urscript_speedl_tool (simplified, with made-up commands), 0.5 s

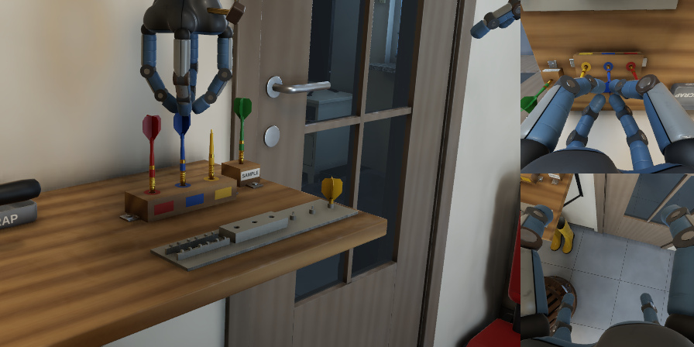R 445 114 1139, -51 77 38, 85 40 33, 195, tips 0 -110 179, 109 0 179, 0 109 179, -109 0 179. L -107 196 1050, 0 100 0, -2 0 -100, 16, tips 0 18 178, 17 0 177, 0 -18 177, -17 0 177. Base. Camera 363, 1 28 96, 100 -4 0

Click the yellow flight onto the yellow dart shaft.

right: speedl(in_tool([0.000, 0.000, 0.000, 0.00, 0.00, 0.00]), a=5)
right: rq_move(0)
right: set_thumb([0.000, 0.000, 0.000])
right: set_index([0.000, 0.000, 0.000])
right: set_middle([0.000, 0.000, 0.000])
right: set_ring([0.000, 0.000, 0.000])
left: speedl(in_tool([0.181, -0.008, -0.014, 0.00, 0.00, 0.56]), a=5)
left: rq_move(240)
left: set_thumb([0.000, -0.004, 0.000])
left: set_index([-0.004, 0.000, 0.000])
left: set_middle([0.000, 0.003, 0.000])
left: set_ring([0.002, 0.000, 0.000])
set_base([0.000, 0.000, 0.000])
